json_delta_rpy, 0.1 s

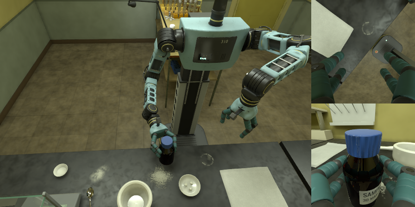R 523 -268 95, 95 29 -9, 29 -96 0, 54, tips 20 -35 130, 19 35 131, -19 39 131, -19 -38 131. L 512 -4 243, 0 0 -100, -81 -58 0, 74, tips 19 46 132, 19 -44 132, -19 -44 132, -19 44 132. Camera 943 -362 826, -70 6 -72, 7 100 2

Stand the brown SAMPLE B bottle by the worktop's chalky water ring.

{"right": {"position": {"x": -0.4, "y": 22.8, "z": 0.6}, "rotation": {"roll": 0.0, "pitch": -0.1, "yaw": 2.5}, "grip": 0.35}, "left": {"position": {"x": 0.5, "y": 0.4, "z": -2.4}, "rotation": {"roll": -0.2, "pitch": 0.1, "yaw": -3.0}, "grip": 0.60, "thumb": {"thumb_x": 0.0, "thumb_y": 14.5, "thumb_z": -0.5}, "index": {"index_x": 0.0, "index_y": -21.9, "index_z": 0.5}, "middle": {"middle_x": 0.0, "middle_y": -21.8, "middle_z": 0.5}, "ring": {"ring_x": 0.0, "ring_y": 21.9, "ring_z": 0.5}}}
